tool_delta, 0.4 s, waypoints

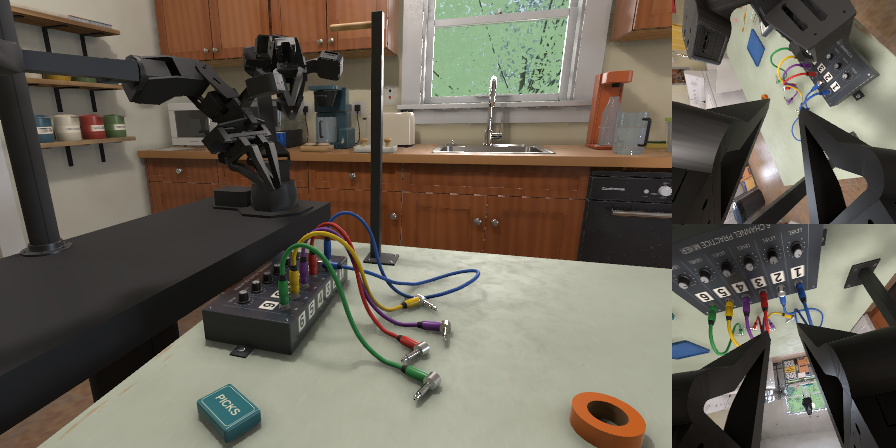R -104 105 638, 58 80 -16, 28 0 96, 26. L -77 -12 742, 16 63 -76, -5 77 63, 28. Camera 295, 0 27 96, 100 2 0

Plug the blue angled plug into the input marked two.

done
